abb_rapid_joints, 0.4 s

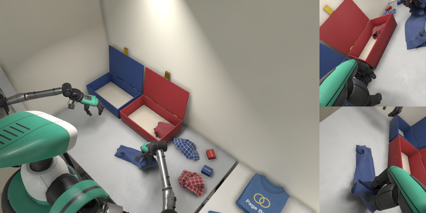R joints 66 51 -65 109 84 -67 -25, 458 -107 81, -3 -11 -99, 24 96 -12, 4, tips 16 34 125, 23 52 126, 3 54 125, -13 47 122, -28 49 109. L joints 118 92 -115 120 92 -48 -11, 450 314 135, 1 1 -100, -81 59 0, 36, tips 15 -21 124, 21 -72 125, 4 -72 125, -12 -72 121, -27 -75 109. Torso joints 228. Base. Camera 0 -621 1205, 50 47 -73, 67 -74 -1
T_ROB_R: MoveAbsJ [66.2,51.1,-65.3,108.6,83.8,-67.5,-25.3], vmax, fine, tool0;
T_ROB_R: g_MoveTo 4.3;
T_ROB_R: Set_thumb [16.4,33.5,125.1];
T_ROB_R: Set_index [22.5,52.1,126.2];
T_ROB_R: Set_middle [3.1,53.6,125.4];
T_ROB_R: Set_ring [-12.6,47.4,121.7];
T_ROB_R: Set_little [-27.9,49.4,109.1];
T_ROB_L: MoveAbsJ [117.8,92.1,-115.4,119.8,92.4,-48.4,-11.0], vmax, fine, tool0;
T_ROB_L: g_MoveTo 36.1;
T_ROB_L: Set_thumb [15.1,-21.2,124.3];
T_ROB_L: Set_index [21.0,-72.3,125.2];
T_ROB_L: Set_middle [3.6,-72.3,125.5];
T_ROB_L: Set_ring [-12.2,-72.4,121.3];
T_ROB_L: Set_little [-27.1,-74.8,109.5];
Set_torso [228.3];
Set_base [0.0,0.0,0.0];

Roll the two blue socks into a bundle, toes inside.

T_ROB_R: MoveAbsJ [71.3,43.3,-68.1,104.8,82.0,-76.1,-25.7], vmax, fine, tool0;
T_ROB_R: g_MoveTo 0.0;
T_ROB_R: Set_thumb [18.4,65.2,111.5];
T_ROB_R: Set_index [19.5,33.2,117.5];
T_ROB_R: Set_middle [4.1,45.5,121.5];
T_ROB_R: Set_ring [-12.0,47.2,122.0];
T_ROB_L: g_MoveTo 36.2;
T_ROB_L: Set_thumb [14.8,-20.5,124.6];
T_ROB_L: Set_index [21.0,-72.7,125.4];
T_ROB_L: Set_middle [4.0,-72.1,125.6];
T_ROB_L: Set_ring [-12.2,-72.5,121.3];
T_ROB_L: Set_little [-27.1,-75.0,109.5];
Set_base [0.1,0.1,0.0];
